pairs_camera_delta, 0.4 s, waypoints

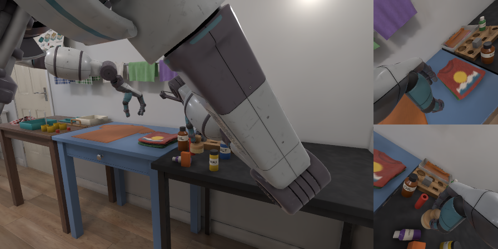R 42 54 863, 2 98 21, 58 -18 79, 26, tips 21 33 153, 30 80 154, 6 80 154. L -286 -64 1103, 1 98 20, -68 16 -72, 60, tips 22 -18 153, 30 -98 154, 6 -98 154. Base. Camera 1120, -1 -98 -21

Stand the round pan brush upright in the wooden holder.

R: position x=+10 y=-63 z=+20 rotation rx=-0.7 ry=-2.7 rz=-0.7 grip=-15 thumb thumb_x=+3 thumb_y=+20 thumb_z=-6 index index_x=-1 index_y=-13 index_z=-4 middle middle_x=+0 middle_y=-5 middle_z=-2 | L: position x=+0 y=+0 z=+0 grip=+1 thumb thumb_x=+0 thumb_y=+0 thumb_z=+0 index index_x=+0 index_y=-1 index_z=+0 middle middle_x=+0 middle_y=+0 middle_z=+0 | base forward=+0 left=+0 turn_left=+0.0
